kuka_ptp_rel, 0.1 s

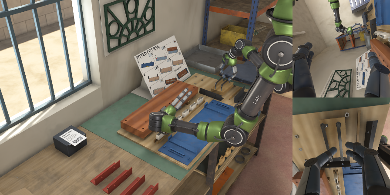R joints 30 5 102 19 -72 150, 510 -424 112, 0 0 -100, -100 0 0, 21, tips 0 -20 145, 12 19 147, -12 19 147. L joints 12 9 76 68 -87 -123, 517 76 202, -9 -97 23, 43 -25 -87, 126, tips 0 79 143, 12 -78 145, -12 -78 145. Torso joints 704. Base. Camera -137 1187 1033, 53 -66 -54, -79 -62 -2

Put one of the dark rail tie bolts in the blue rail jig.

R: PTP_REL {A1 -0.08, A2 -0.12, A3 -0.89, A4 0.09, A5 0.98, A6 -0.29}
R: GRIP(21.4)
